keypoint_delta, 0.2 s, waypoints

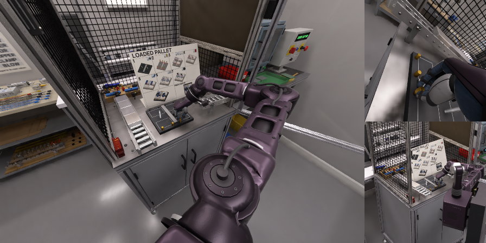R -12 407 459, -6 100 -2, -99 -6 -12, 4, tips 12 29 104, 20 47 106, 5 46 105, -9 36 47, -18 35 43. Base. Head -60 43. Camera 450, 0 68 73, 100 0 0

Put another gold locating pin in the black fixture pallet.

R500507499495500500504500502t501510497i499494498m500498499r500499500l500500500 B500500500
